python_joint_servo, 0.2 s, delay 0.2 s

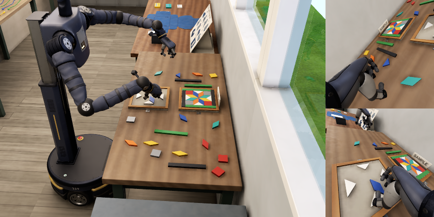R joints 27 30 -26 97 66 -74 -9, 518 -125 45, -21 28 -94, 73 68 4, 20, tips 17 23 107, 17 71 108, 6 44 70, -10 42 61, -22 41 56. L joints 57 57 -60 91 77 -54 1, 597 280 98, -4 -8 -100, -88 47 -1, 20, tips 16 -22 106, 17 -71 107, 6 -44 74, -10 -40 66, -21 -39 59. Torso joints 733. Base. Camera 689 -1705 1095, -5 81 -58, 100 6 0
right.servo_j([0.474, 0.529, -0.447, 1.685, 1.161, -1.284, -0.160])
right.gripper.move(0.020)
right.move_thumb(0.017, 0.023, 0.107)
right.move_index(0.017, 0.071, 0.108)
right.move_middle(0.006, 0.044, 0.070)
right.move_ring(-0.010, 0.042, 0.061)
right.move_little(-0.022, 0.041, 0.056)
left.servo_j([0.994, 0.995, -1.056, 1.588, 1.343, -0.936, 0.025])
left.gripper.move(0.020)
left.move_thumb(0.016, -0.022, 0.106)
left.move_index(0.017, -0.071, 0.107)
left.move_middle(0.006, -0.044, 0.074)
left.move_ring(-0.010, -0.040, 0.066)
left.move_little(-0.021, -0.039, 0.059)
torso.move(0.733)
base.move(0.000, 0.000, 0.000)

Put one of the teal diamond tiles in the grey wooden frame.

right.servo_j([0.312, 0.736, -0.256, 1.880, 1.241, -1.279, -0.048])
right.gripper.move(0.019)
right.move_middle(0.006, 0.044, 0.074)
right.move_ring(-0.010, 0.042, 0.064)
right.move_little(-0.022, 0.041, 0.057)
left.servo_j([0.906, 0.903, -1.009, 1.412, 1.764, -1.067, -0.582])
left.gripper.move(0.021)
left.move_index(0.017, -0.072, 0.107)
left.move_middle(0.007, -0.044, 0.075)
left.move_ring(-0.011, -0.040, 0.066)
left.move_little(-0.021, -0.039, 0.060)
